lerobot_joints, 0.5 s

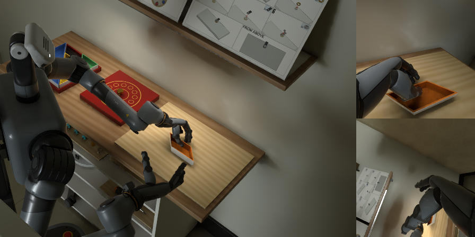R joints -30 18 54 140 -77 62 -113, 354 -317 406, 53 84 13, 82 -48 -31, 96, tips 17 -13 122, 29 106 123, 6 107 125, -18 107 121. L joints 46 39 -71 95 10 -53 122, 642 14 47, 22 -51 -83, -91 -41 2, 20, tips 17 -28 123, 25 -65 124, 6 -65 125, -13 -40 66. Torso joints 661. Base. Camera -78 -1035 1399, 39 61 -69, 89 -44 12
{"right_j1.pos": -29.7, "right_j2.pos": 17.6, "right_j3.pos": 53.9, "right_j4.pos": 140.0, "right_j5.pos": -77.0, "right_j6.pos": 61.9, "right_j7.pos": -113.4, "right_grip.pos": 100, "right_thumb_x.pos": 16.8, "right_thumb_y.pos": -12.7, "right_thumb_z.pos": 121.9, "right_index_x.pos": 29.1, "right_index_y.pos": 106.0, "right_index_z.pos": 123.5, "right_middle_x.pos": 5.6, "right_middle_y.pos": 107.0, "right_middle_z.pos": 124.6, "right_ring_x.pos": -18.0, "right_ring_y.pos": 106.8, "right_ring_z.pos": 121.1, "left_j1.pos": 45.6, "left_j2.pos": 39.3, "left_j3.pos": -71.3, "left_j4.pos": 94.5, "left_j5.pos": 10.4, "left_j6.pos": -52.7, "left_j7.pos": 121.5, "left_grip.pos": 21, "left_thumb_x.pos": 17.0, "left_thumb_y.pos": -28.5, "left_thumb_z.pos": 123.2, "left_index_x.pos": 25.2, "left_index_y.pos": -65.4, "left_index_z.pos": 124.4, "left_middle_x.pos": 5.6, "left_middle_y.pos": -65.0, "left_middle_z.pos": 124.9, "left_ring_x.pos": -13.1, "left_ring_y.pos": -40.2, "left_ring_z.pos": 66.2, "t1.pos": 660.6, "forward.pos": 0.0, "left.pos": 0.0, "turn_left.pos": 0.0}

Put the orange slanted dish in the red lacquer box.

{"right_j1.pos": -29.6, "right_j2.pos": 17.6, "right_j3.pos": 53.8, "right_j4.pos": 139.9, "right_j5.pos": -77.1, "right_j6.pos": 61.9, "right_j7.pos": -113.4, "right_grip.pos": 100, "right_thumb_x.pos": 16.8, "right_thumb_y.pos": -12.7, "right_thumb_z.pos": 121.9, "right_index_x.pos": 29.1, "right_index_y.pos": 105.9, "right_index_z.pos": 123.5, "right_middle_x.pos": 5.6, "right_middle_y.pos": 107.0, "right_middle_z.pos": 124.6, "right_ring_x.pos": -18.0, "right_ring_y.pos": 106.8, "right_ring_z.pos": 121.1, "left_j1.pos": 44.7, "left_j2.pos": 38.1, "left_j3.pos": -71.5, "left_j4.pos": 92.8, "left_j5.pos": 8.6, "left_j6.pos": -52.2, "left_j7.pos": 122.3, "left_grip.pos": 18, "left_thumb_x.pos": 17.0, "left_thumb_y.pos": -29.5, "left_thumb_z.pos": 123.1, "left_index_x.pos": 25.2, "left_index_y.pos": -63.4, "left_index_z.pos": 124.4, "left_middle_x.pos": 5.6, "left_middle_y.pos": -61.0, "left_middle_z.pos": 123.9, "left_ring_x.pos": -13.2, "left_ring_y.pos": -40.3, "left_ring_z.pos": 66.1, "t1.pos": 660.5, "forward.pos": 0.0, "left.pos": 0.0, "turn_left.pos": 0.0}
